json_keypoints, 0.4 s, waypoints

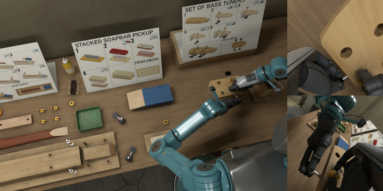R 420 -79 152, 1 12 -99, 10 99 12, 8, tips 18 31 106, 18 63 108, 6 44 63. L 372 -77 132, 18 -98 -10, 3 -9 100, 0, tips 15 -39 124, 23 -54 126, 7 -54 125. Base. Camera 56 447 1273, 36 -7 -93, -20 -98 0
{"right": {"points": [418.7, -93.0, 271.5, 419.0, -92.6, 150.7, 421.8, -65.4, 153.9], "thumb": [17.7, 31.0, 106.2], "index": [18.3, 62.5, 108.1], "middle": [6.4, 44.4, 63.0]}, "left": {"points": [350.6, 40.4, 143.8, 372.7, -77.9, 142.3, 372.2, -76.1, 122.4], "thumb": [15.4, -39.1, 124.3], "index": [23.2, -53.9, 125.5], "middle": [7.1, -54.3, 124.8]}, "base": [0.0, 0.0, 0.000]}

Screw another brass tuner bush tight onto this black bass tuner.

{"right": {"points": [416.7, -91.3, 267.4, 418.6, -87.6, 147.1, 427.3, -69.7, 149.5], "thumb": [20.4, 52.5, 93.6], "index": [22.6, 40.2, 93.6], "middle": [6.4, 44.5, 62.9]}, "left": {"points": [350.8, 40.4, 143.8, 372.8, -78.0, 142.3, 372.2, -76.1, 122.4], "thumb": [15.3, -53.2, 119.3], "index": [22.0, -44.8, 121.3], "middle": [6.1, -47.4, 121.2]}, "base": [0.0, -0.1, 0.000]}
